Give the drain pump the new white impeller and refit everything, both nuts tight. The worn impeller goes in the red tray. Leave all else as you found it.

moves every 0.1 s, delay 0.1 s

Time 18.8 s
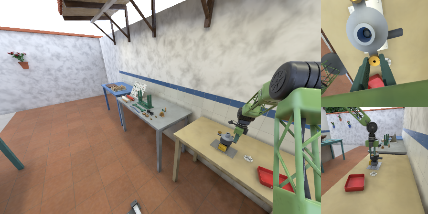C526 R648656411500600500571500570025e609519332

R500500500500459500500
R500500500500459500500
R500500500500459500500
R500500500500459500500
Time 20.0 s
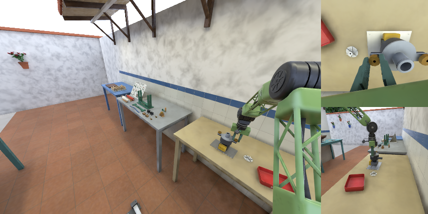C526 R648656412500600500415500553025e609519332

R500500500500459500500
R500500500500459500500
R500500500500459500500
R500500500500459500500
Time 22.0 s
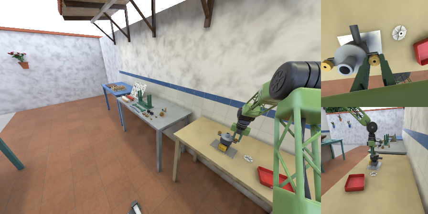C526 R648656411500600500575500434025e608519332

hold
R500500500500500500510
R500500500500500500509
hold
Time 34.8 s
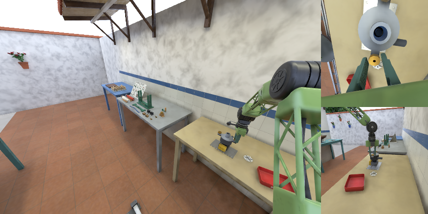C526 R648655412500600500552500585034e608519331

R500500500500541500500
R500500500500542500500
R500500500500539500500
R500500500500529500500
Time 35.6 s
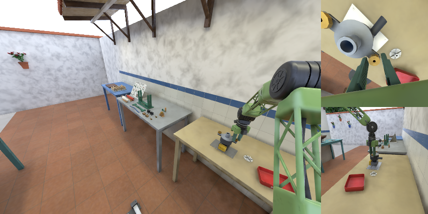C526 R648655411500600500599500510034e608519331

R500500500500500500488
hold
hold
hold
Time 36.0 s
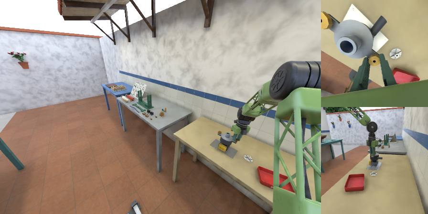C526 R648655411500600500599500510025e609519331

R500500500500496500500
R500500500500481500496
R500500500500467500500
R500500500500461500500
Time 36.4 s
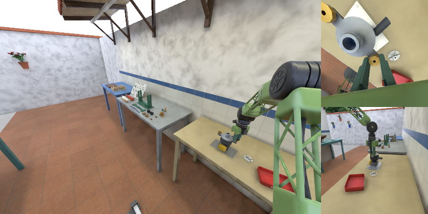C526 R648655411500600500596500528025e608519331

R500500500500459500500
R500500500500459500500
R500500500500459500500
R500500500500459500500
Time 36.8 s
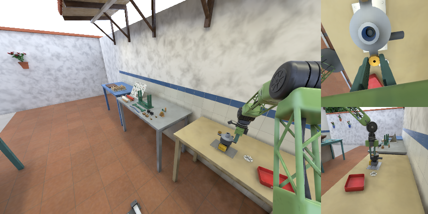C526 R648655411500600500564500577025e608519331

R500500500500459500500
R500500500500459500500
R500500500500459500500
R500500500500459500500
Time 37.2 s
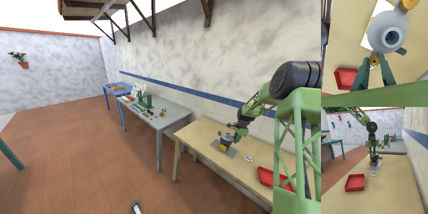C526 R648655412500600500508500600025e608519331

R500500500500459500500
R500500500500459500500
R500500500500459500500
R500500500500459500500
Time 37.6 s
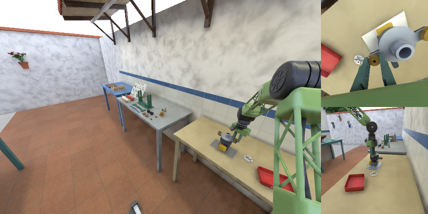C526 R648655412500600500450500587025e608519331

R500500500500459500500
R500500500500460500500
R500500500500460500500
R500500500500459500500
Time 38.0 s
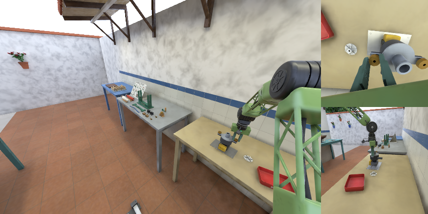C526 R648655412500600500410500543025e608519331

R500500500500459500500
R500500500500459500500
R500500500500459500500
R500500500500459500500
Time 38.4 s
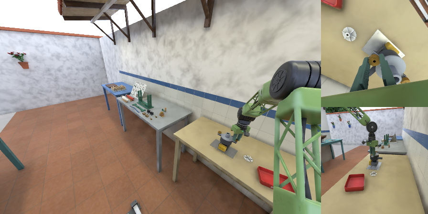C526 R648655412500600500401500484025e608519331

R500500500500459500500
R500500500500459500500
R500500500500459500500
R501500500500459500500
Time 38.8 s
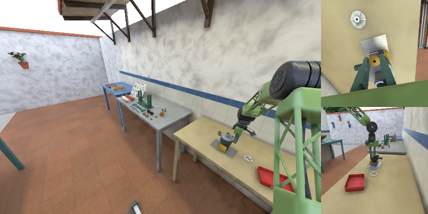C526 R648655412500600500428500431025e608519331

R501500500500459500500
R500500500500459500500
R500500500500459500500
R500500500500459500500
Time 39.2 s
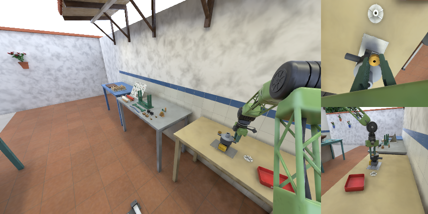C526 R648655412500600500480500402025e608519331

R501500500500459500500
R501500500500459500500
R501500500500459500500
R500500500500459500500
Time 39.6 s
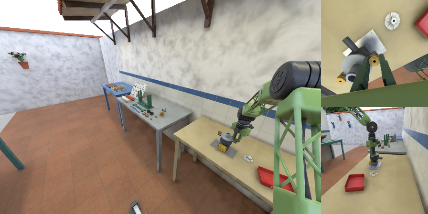C526 R648655411500600500539500408025e609519331

R500500500500460500500
R501500500500471500500
hold
hold
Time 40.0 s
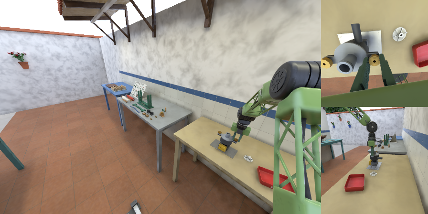C526 R648655411500600500577500437025e609519331

R500500500500500500500
hold
R500500500500500500510
R501500500500500500509
hold
R500500500
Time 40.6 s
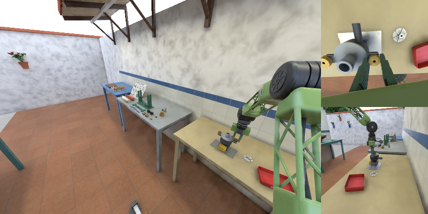C526 R648655411500600500578500437032e609519331

R499500500500501500500
R500500500500513500500
R500500500500529500500
R500500500500538500500
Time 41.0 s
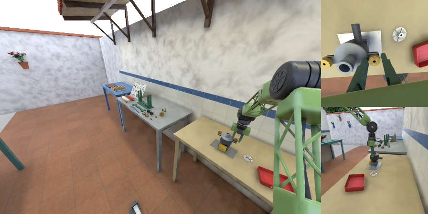C526 R648655411500600500573500432034e609519331

R500500500500541500500
R500500500500541500500
R500500500500541500500
R500500500500542500500
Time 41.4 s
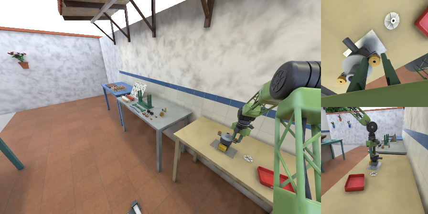C526 R648655411500600500523500403034e609519331

R500500500500542500500
R500500500500541500500
R500500500500541500500
R500500500499542500500
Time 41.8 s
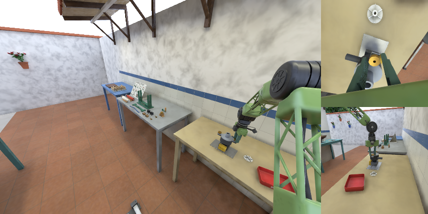C526 R648655412500600500463500407034e609519331

R500500500499542500500
R500500500500541500500
R500500500500541500500
R500500500500541500500
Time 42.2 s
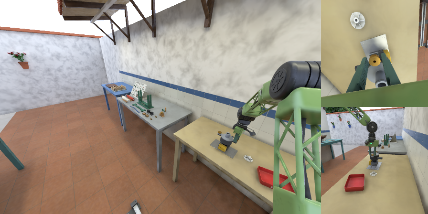C526 R648655411500600500416500445034e608519331

R500500501500541500500
R500500500500542500500
R500500500500542500500
R500500500500541500500
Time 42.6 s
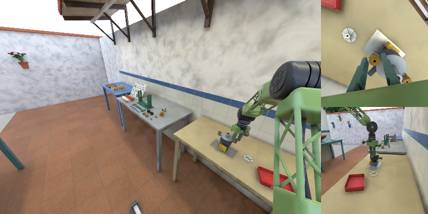C526 R648655412500600500400500503034e609519331

R500500500500541500500
R500500500500541500500
R500500500500541500500
R500500500500542500500
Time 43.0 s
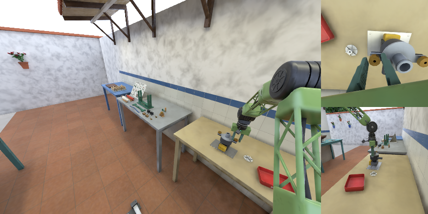C526 R648655412500600500420500560034e608519331

R500500500500542500500
R500500500500541500500
R500500500500533500500
R500500500500522500500
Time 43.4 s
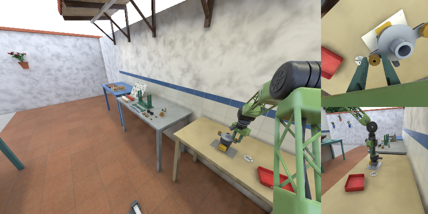C526 R648655412500600500469500595034e608519331

R500500500500511500500
R500500500500504500500
R500500500
R500500500500500500481
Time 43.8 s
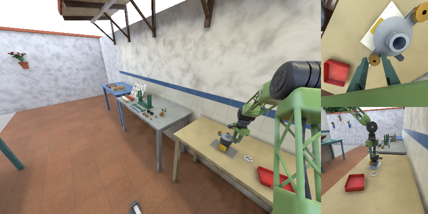C526 R648655412500600500490500599034e608519331

hold
hold
hold
hold
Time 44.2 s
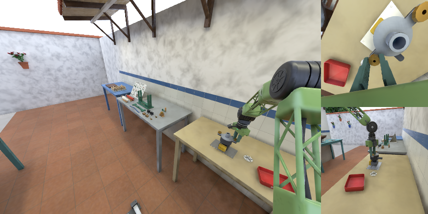C526 R648655412500600500490500600025e608519331

hold
R500500500500499500500
R500500500500487500500
R500500500500471500500
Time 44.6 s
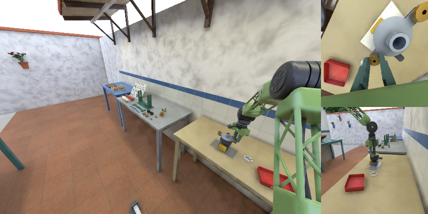C526 R648655412500600500490500599025e608519331

R500500500500462500500
R500499500500459500500
R500499500500458500500
R500499500500458500500
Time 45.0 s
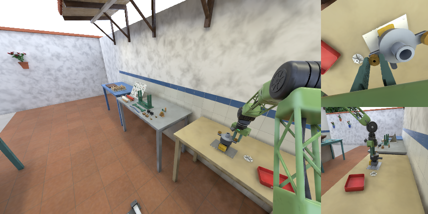C526 R648655412500600500443500582025e608519331

R500499500500458500500
R500499500500459500500
R500499500500459500500
R500499500500458500500
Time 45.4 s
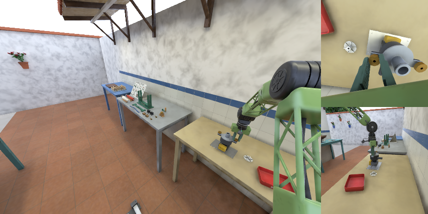C526 R648655412500600500406500534025e608519331

R500499500500458500500
R500498500500458500500
R500498500500458500500
R500498500500459500500
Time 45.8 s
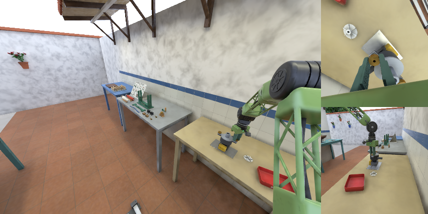C526 R648655412500600500404500474025e608519331

R501498500500459500500
R501498500500458500500
R501498500500458500500
R501498500500458500500
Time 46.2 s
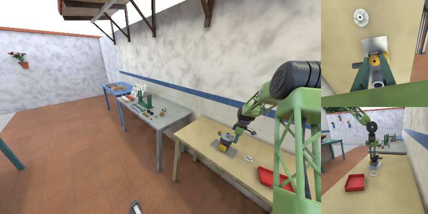C526 R648655412500600500436500423025e608519331

R501498500500458500500
R501498500500459500500
R501497500500459500500
R501497500500458500500
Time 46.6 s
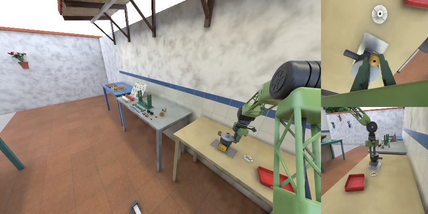C526 R648655411500600500492500400025e608519331

R501497500500458500500
R501497500500459500500
R500498500500467500500
R500500500500478500500
